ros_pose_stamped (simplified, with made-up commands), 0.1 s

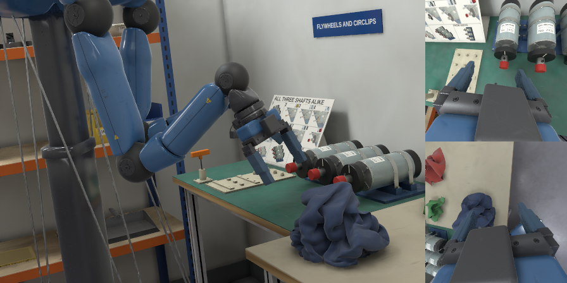R 506 -306 260, 43 -9 -90, -65 -72 -24, 94. L 424 405 208, 48 56 -68, 56 -79 -26, 94. Camera 595 -1547 562, -19 97 -18, 98 17 -11
right_pose: {position: {x: 0.5057, y: -0.3059, z: 0.2599}, orientation: {x: -0.901, y: 0.371, z: -0.222, w: 0.040}}
right_gripper: {position: 0.0940}
left_pose: {position: {x: 0.4240, y: 0.4047, z: 0.2078}, orientation: {x: -0.887, y: -0.229, z: -0.327, w: 0.231}}
left_gripper: {position: 0.0938}

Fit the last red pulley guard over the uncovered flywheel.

finished: true
